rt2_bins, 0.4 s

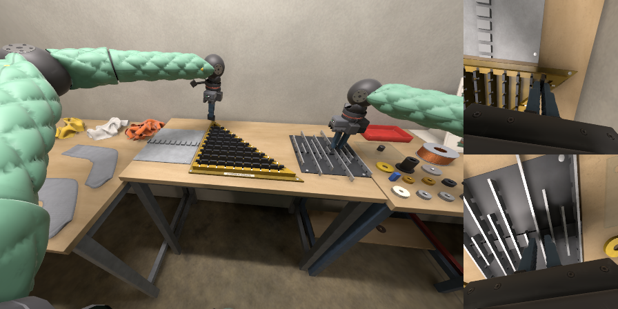R 711 -368 41, 0 -1 -100, -1 -100 1, 16. L 848 185 89, 0 14 -99, 99 -11 -1, 5. Base. Head 6 39. Camera 148 7 414, 77 9 -63, 11 -99 0

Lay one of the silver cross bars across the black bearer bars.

0 128 128 128 128 128 128 219 134 118 113 128 125 146 255 128 128 128 128 128
